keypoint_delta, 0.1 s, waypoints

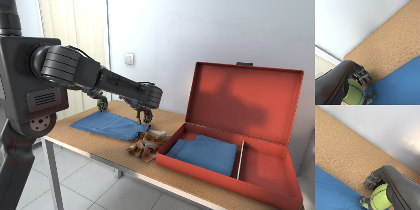R -76 476 1053, 3 100 5, 65 -5 76, 25, tips 15 27 125, 21 67 125, 4 66 125, -12 67 121, -27 69 109. L -381 481 1259, 3 100 5, -47 6 -88, 24, tips 15 -27 124, 21 -67 125, 4 -66 125, -13 -67 122, -27 -69 109. Base. Camera 501, 1 33 95, 100 -4 0

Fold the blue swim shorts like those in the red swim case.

R501451504499501489498500512t500495500i500504500m500505500r500505500l499504500 L502448501491500494511499503t500504500i500496500m500495500r500495500l500495500 B500501500
